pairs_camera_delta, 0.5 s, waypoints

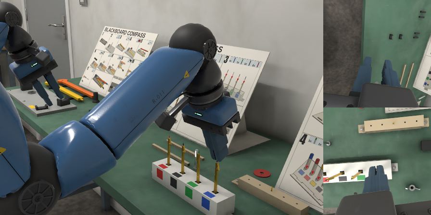R 110 84 693, 27 81 52, 67 23 -70, 1. L -280 -27 935, 32 77 56, 77 -55 32, 22. Base. Camera 416, 0 -95 -30

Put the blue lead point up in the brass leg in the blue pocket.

R: position x=+0 y=+5 z=+2 grip=+8 | L: position x=+0 y=+0 z=+0 | base forward=+0 left=+0 turn_left=+0.0
